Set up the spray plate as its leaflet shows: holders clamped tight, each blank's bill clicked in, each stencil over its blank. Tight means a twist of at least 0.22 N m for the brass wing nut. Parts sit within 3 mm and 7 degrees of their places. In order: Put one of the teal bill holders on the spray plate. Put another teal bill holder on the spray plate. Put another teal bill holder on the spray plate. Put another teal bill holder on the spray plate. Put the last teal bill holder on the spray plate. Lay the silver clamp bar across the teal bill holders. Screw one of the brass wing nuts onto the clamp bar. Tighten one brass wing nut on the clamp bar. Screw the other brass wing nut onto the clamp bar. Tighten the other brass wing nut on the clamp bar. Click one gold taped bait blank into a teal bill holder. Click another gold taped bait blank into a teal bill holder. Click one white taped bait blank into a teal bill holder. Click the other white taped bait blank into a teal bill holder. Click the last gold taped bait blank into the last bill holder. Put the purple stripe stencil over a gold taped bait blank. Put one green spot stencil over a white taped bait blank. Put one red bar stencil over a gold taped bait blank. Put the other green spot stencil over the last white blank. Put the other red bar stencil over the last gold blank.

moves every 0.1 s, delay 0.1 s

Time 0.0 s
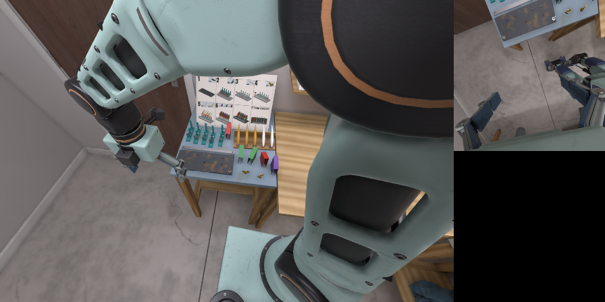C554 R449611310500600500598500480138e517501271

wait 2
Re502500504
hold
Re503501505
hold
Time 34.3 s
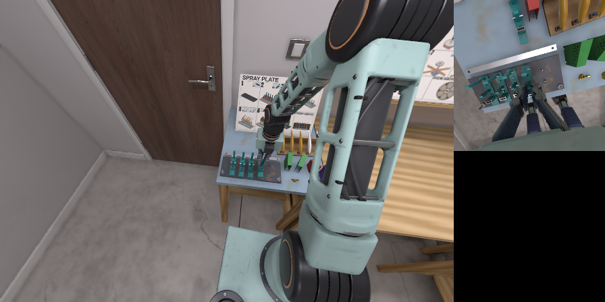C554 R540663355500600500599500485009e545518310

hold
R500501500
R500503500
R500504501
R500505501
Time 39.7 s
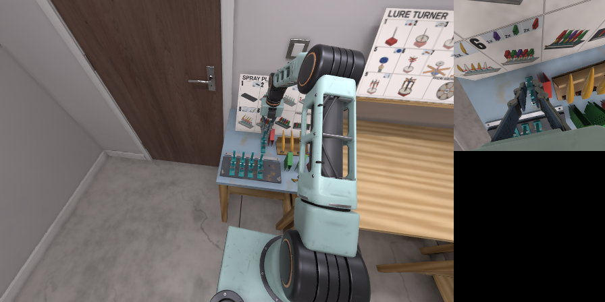C554 R551666404501600500599499485016e550546332

hold
hold
hold
hold
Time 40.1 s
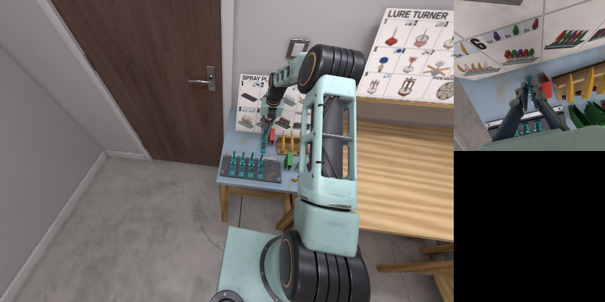C554 R551666404501600500599499485009e550546332

hold
hold
R500493500
R500484500
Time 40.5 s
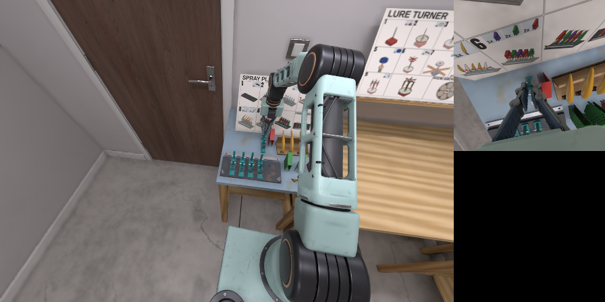C554 R551665404501600500599499485009e549545331

R499473499
R500466499
R500464495
R500469489
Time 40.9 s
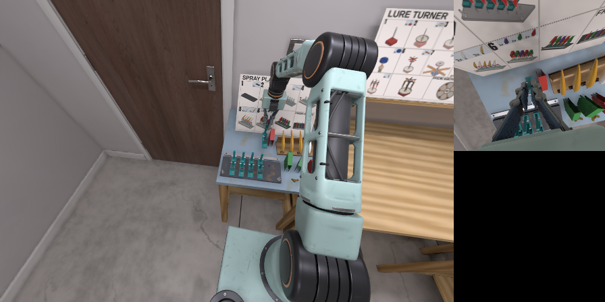C554 R551651403501600500599499485009e549537327

R501479478
R502488469
R502497460
R502504455
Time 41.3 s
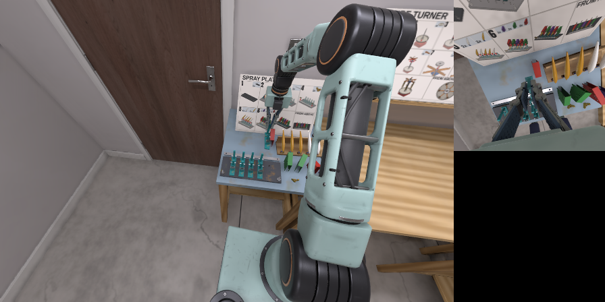C554 R552645390501600501599499485009e549526317

R502509453
R502511454
R502514457
R501517462
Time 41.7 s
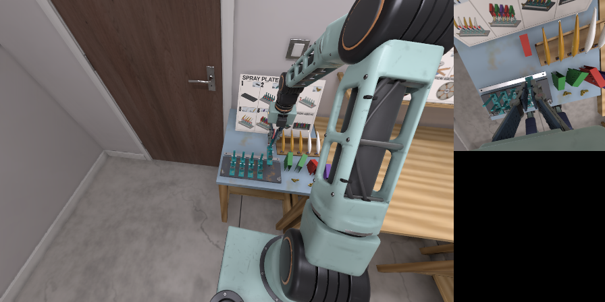C554 R552649373501600501599499485009e549519310

R501519474
R501518487
R500513495
R500506499
